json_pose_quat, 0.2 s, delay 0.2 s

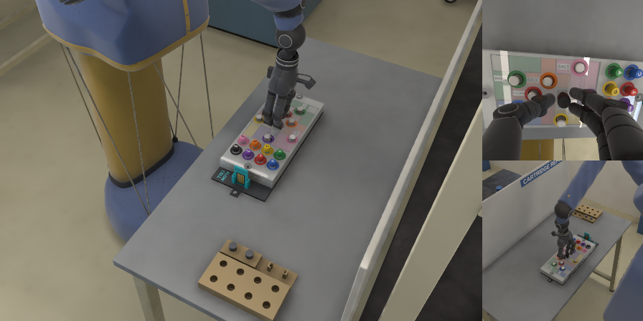R 592 -6 925, 1 -9 -100, 20 -97 9, 24, tips 0 -24 176, 15 21 178, -15 22 178. Base. Camera 1201 -902 1916, -43 52 -74, 76 65 1
{"arm": {"position": [0.592, -0.006, 0.925], "rotation": [0.047, 0.994, 0.102, 0.002], "gripper": 0.024, "thumb": [0.000, -0.024, 0.176], "index": [0.015, 0.021, 0.178], "middle": [-0.015, 0.022, 0.178]}, "base": [0.000, 0.000, 0.000]}

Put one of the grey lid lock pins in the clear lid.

{"arm": {"position": [0.592, -0.006, 0.929], "gripper": 0.025, "index": [0.015, 0.024, 0.178], "middle": [-0.015, 0.023, 0.178]}}
